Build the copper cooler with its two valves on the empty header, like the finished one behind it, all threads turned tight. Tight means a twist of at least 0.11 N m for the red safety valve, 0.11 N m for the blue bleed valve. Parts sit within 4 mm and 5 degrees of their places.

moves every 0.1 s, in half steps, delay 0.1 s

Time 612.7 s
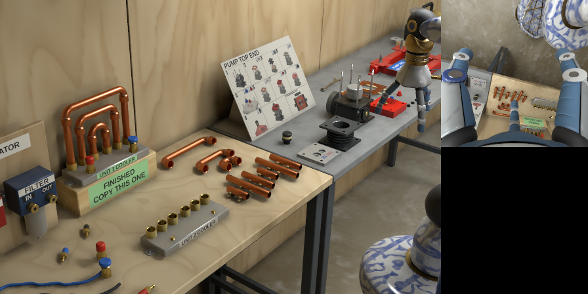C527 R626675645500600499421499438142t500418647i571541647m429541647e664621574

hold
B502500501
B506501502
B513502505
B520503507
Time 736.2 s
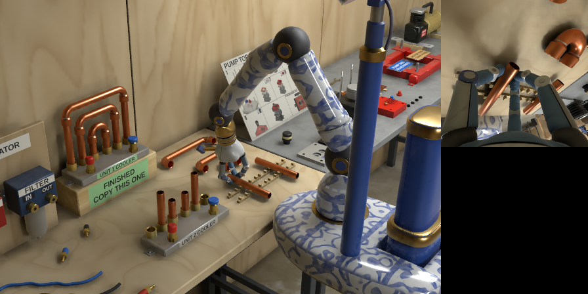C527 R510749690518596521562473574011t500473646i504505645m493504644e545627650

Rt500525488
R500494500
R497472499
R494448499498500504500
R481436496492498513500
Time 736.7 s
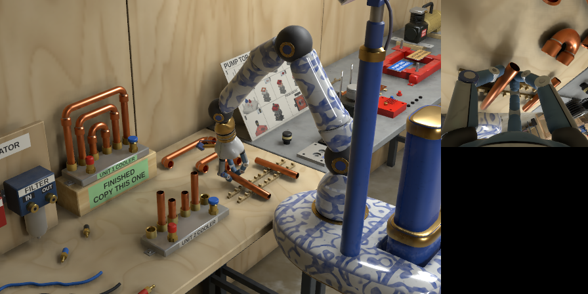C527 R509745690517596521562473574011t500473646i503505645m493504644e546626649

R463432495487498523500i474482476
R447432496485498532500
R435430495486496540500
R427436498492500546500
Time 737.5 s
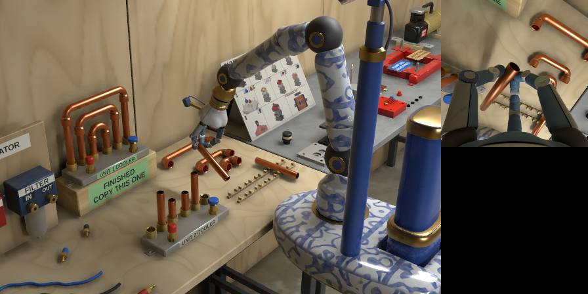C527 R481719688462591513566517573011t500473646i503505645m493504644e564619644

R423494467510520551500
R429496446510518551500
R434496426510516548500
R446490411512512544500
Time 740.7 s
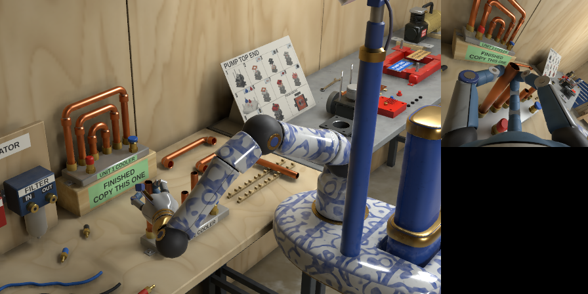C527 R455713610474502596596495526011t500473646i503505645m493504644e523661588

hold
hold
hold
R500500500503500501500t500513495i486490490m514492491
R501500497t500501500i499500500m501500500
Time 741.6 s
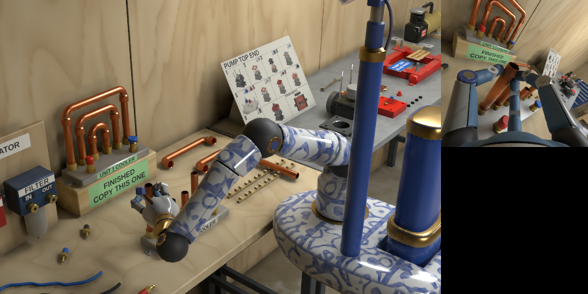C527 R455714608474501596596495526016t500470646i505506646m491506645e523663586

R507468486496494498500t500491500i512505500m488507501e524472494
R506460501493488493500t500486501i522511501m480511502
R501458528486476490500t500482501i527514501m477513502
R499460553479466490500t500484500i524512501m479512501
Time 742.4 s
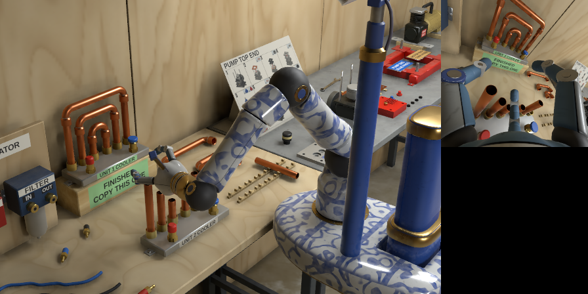C527 R454701620443520580581500558076t500448647i537521647m462522646e541634602

R486514598463468517500t500504500
R494528600462472511500t500505500
R506538597462478501500
R518546593464484493500
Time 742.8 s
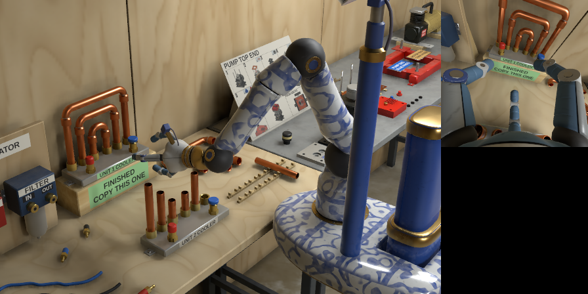C527 R450704641423530556563528572075t500453647i539522647m461522646e551624619

R531548587471490485500
R541546583478494481500
R547542582483496478500
R553540580486498476500
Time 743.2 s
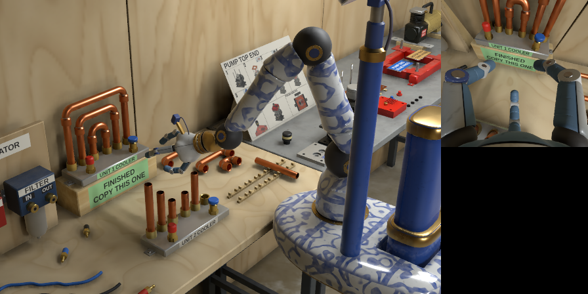C527 R456715660422548541561539570074t500455647i539523647m461522646e556621630

R558536577491498472500
R559532576496498472500
R563528574497496471500
R566526574501496468500
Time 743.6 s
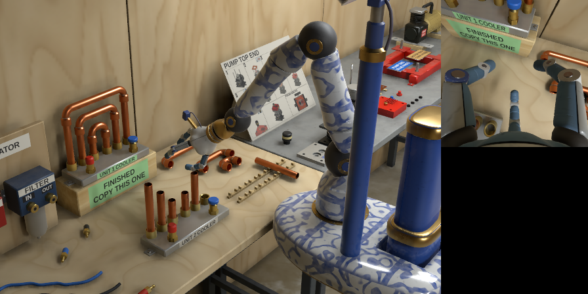C527 R470724678433565535566531568074t500455647i539523647m461522646e560620637

R569522572502496467500
R573520571504494466500
R575518570503492465500
R577518567502492463500
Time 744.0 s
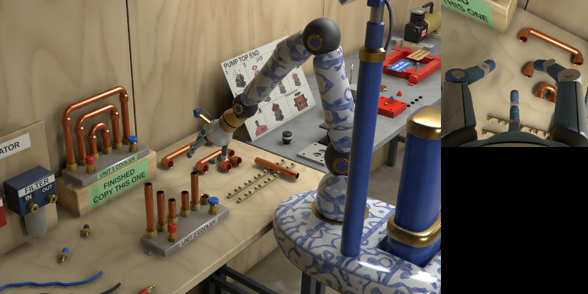C527 R485729693450579534569513571074t500455647i539523647m461522646e563619642

R578520561500494464500
R583520558497494463500e496504527
R585522552495496460500e490506528
R586522547492500459500
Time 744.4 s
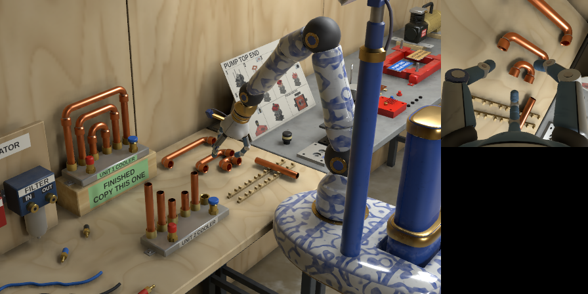C527 R504734707471591531565495575074t500455647i539523647m461522646e563620647

R586522539491504461500
R587520534491506461500
R584518529494510461500
R573514524494512466500
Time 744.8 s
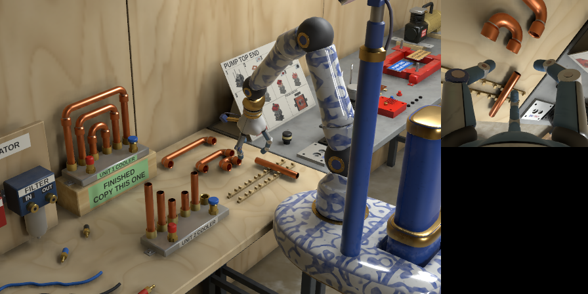C527 R525739716500597524563481576074t500455647i539523647m461522646e559622653

R543508515496506479500
R512502504499502491500
hold
R499500498
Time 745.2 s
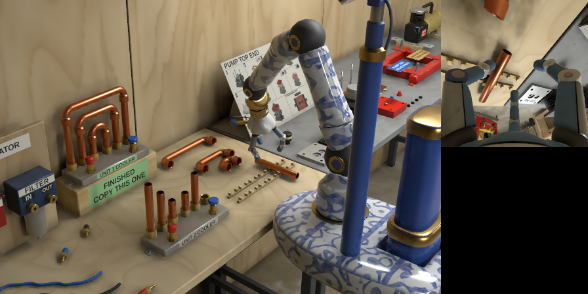C527 R535741719518596521562473573074t500455647i539523647m461522646e555624656

R500502500t500503500i498499500m502499500
R494512499t500505500i496497500m504498500
R491524497t500505500
R492528498t500505500i496497500m504498500
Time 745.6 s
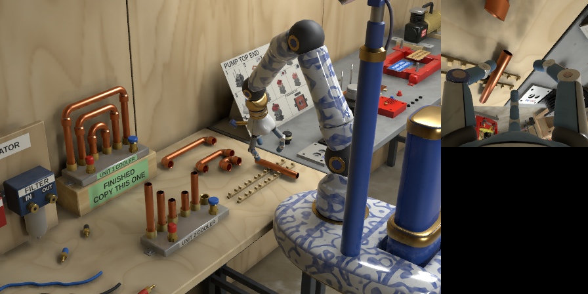C527 R535742719518596521562472573070t500457647i538522647m463522646e554625656

R494526499t500505500i496498500m504498500
R499522498t500505500i495498500m504498500
R500520500t500505500i495498500m504498500
R500512500t500505500i495498500m504498500
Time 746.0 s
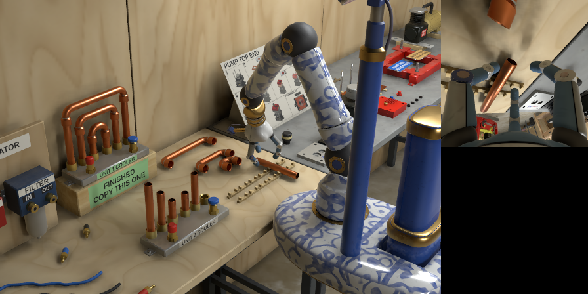C527 R534748718518596521562472573059t500463647i533519647m467519646e550627658

R500504500t500505500i496497500m504498500
Rt500505500i496497500m504498500
Rt500505500i496497500m503498500
Rt500505500i496498500m503497500
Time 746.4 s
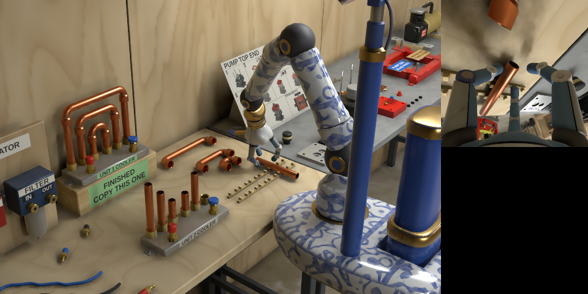C527 R534749718518596521562472573048t500469647i528516647m471517646e549628659

Rt500505500i496498500m503498500
Rt500500499i496498500m504498500
Rt500499499i496497500m504498500
Ri496497500
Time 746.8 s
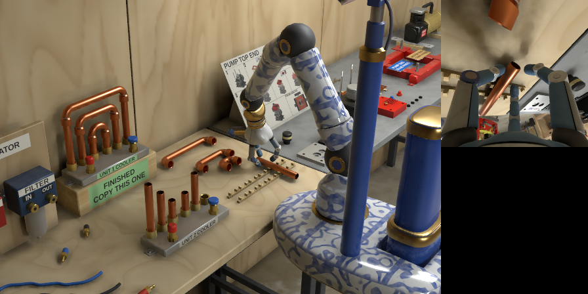C527 R534749718518596521562472573040t500473647i523513647m475515646e549628659

Ri496497500m504498500
Rt500499500i495498500m503498500
R500500500i495498500m504498500
Ri495498500m504498500
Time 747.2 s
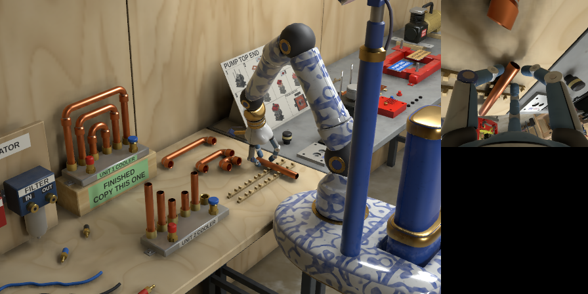C527 R534749718518596521562472573034t500471646i519510647m479512646e550628659

Ri495497500m504498500
Ri495497500m504498500
Ri495497499m504498500
Ri495497499m504498500
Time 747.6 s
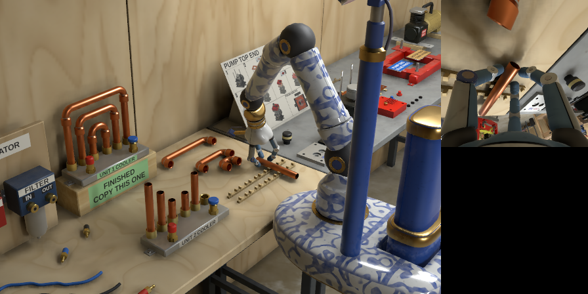C527 R534749718518596521562472573027t500470646i513508647m483510646e549628659

Ri495497499m504497500
Ri496497500m504497500
Ri496497500m504497500
Ri496497500m504498500
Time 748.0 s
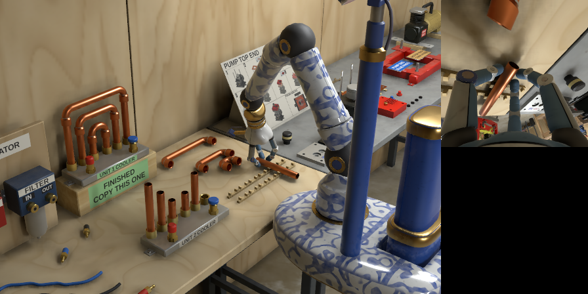C527 R534749718518596521562472573021t500470646i509506647m488507646e549628659

Ri495497499m504498500
Ri496497499m504498500
Rm504497500
Rm505497500
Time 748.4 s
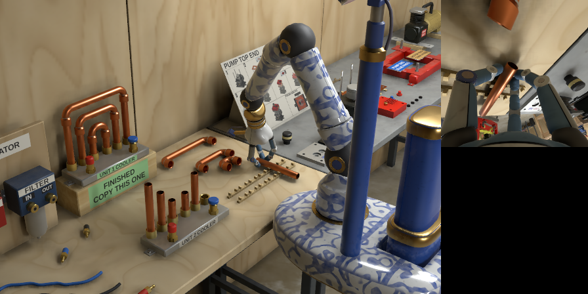C527 R534749718518596521562472573016t500469647i506504647m491505647e550628659

Rt500505499i492495496m507496496
R500496500t500516495i481488486m518490487
R500474500501500502500t500525489i471483474m527484475
R499450496502500506500t500526488i469482472m529484474
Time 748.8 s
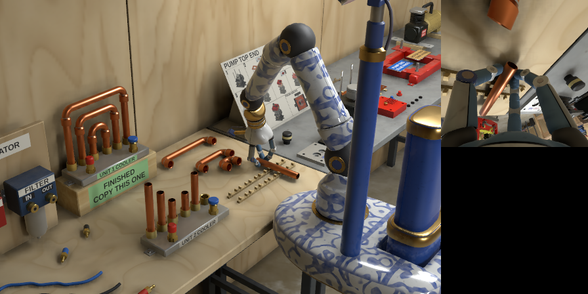C527 R534749718518596521562472573013t500470647i505503647m494503647e550628659

R498440487499500517500t500527488i469482472m529484474
R496436479496498527500t500526488
R490434471496498538500
R484434465499498546500
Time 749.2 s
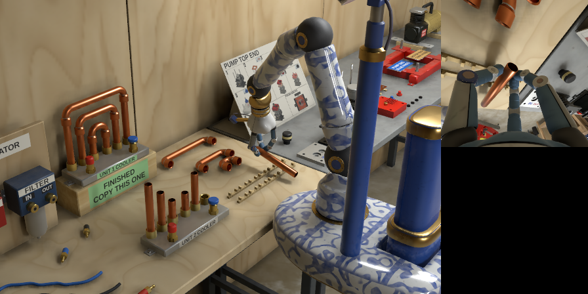C527 R533737716506598521565481574011t500471646i504503646m494503646e562621652

R475432466503498548500
R464432466504498550500
R448434467504496550500
R433440470506496546500
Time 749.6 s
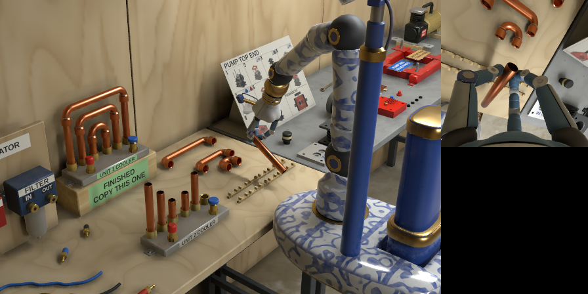C527 R526722708470593523567503574011t500471646i504503646m494503646e580616638

R419450472509502539500
R411460470511506536500
R408474462514514529500
R407484453519522521500
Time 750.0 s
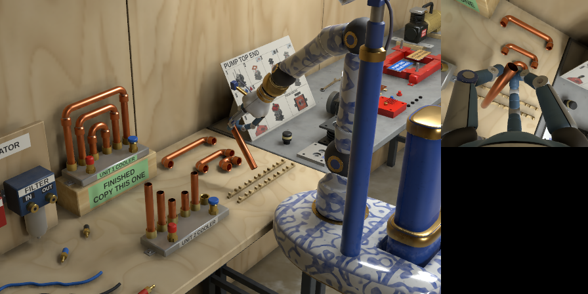C527 R508710702444577530564518575011t500471646i504503646m494503646e587616632

R416494441523528516500e484500508
R428498430529532515500
R447494423533532514500
R462490420535530517500
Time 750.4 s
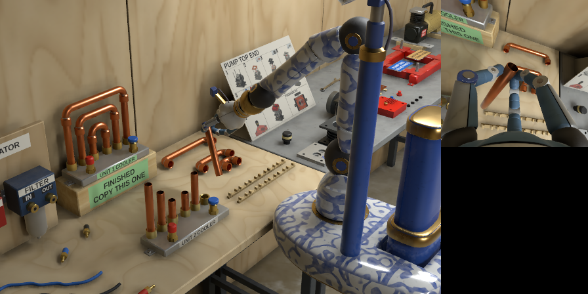C527 R490708691444562554576514563011t500471646i504503646m494503646e583616633

R476488416536526519500
R487490411539524520500
R500496409542522513500
R512504406544522509500
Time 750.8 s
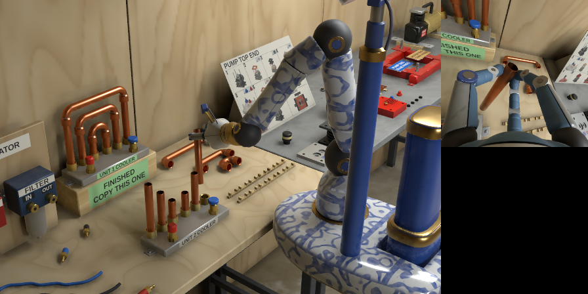C527 R485705673451536579587510549011t500471646i504503646m494503646e565618632

R523510408543520503500
R527512418541516497500e401558433
R519508452527510497500
R505504485
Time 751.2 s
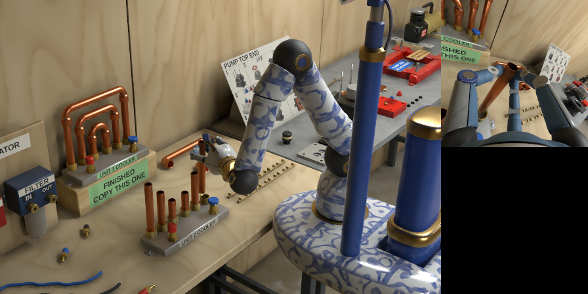C527 R490706653462507592593498538011t500471646i504503646m494503646e541629620

hold
hold
hold
hold
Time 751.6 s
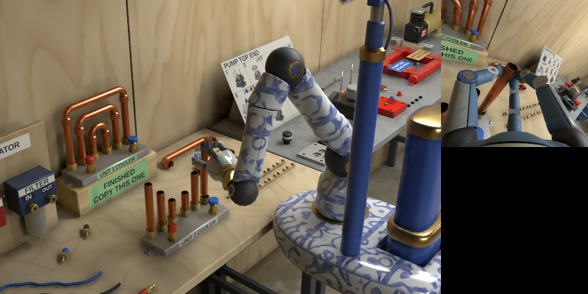C527 R491706652464503593593496536011t500471646i504503646m494503646e538630618

hold
R499500503
hold
hold
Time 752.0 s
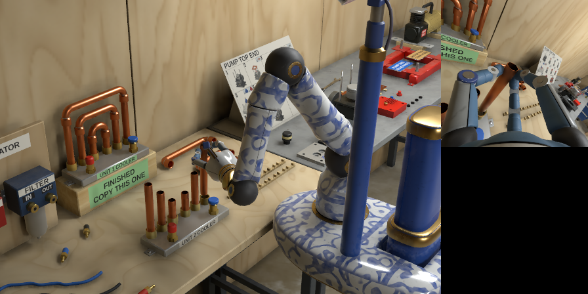C527 R491706652464503593593496536011t500471646i504503646m494503646e538631618

hold
R502498496
R504500492
R503506493
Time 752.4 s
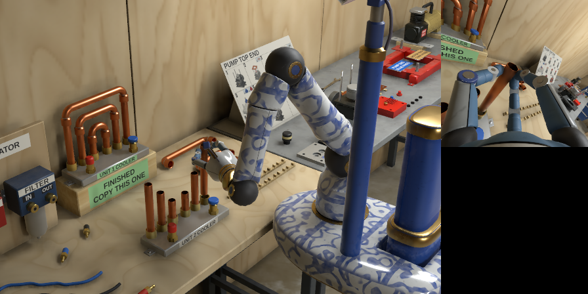C527 R491706651464503593593496536011t500471646i504503646m494503646e538630618

R501512497
R499516503498502501500
R499518506496502501500
R500518507494500499500
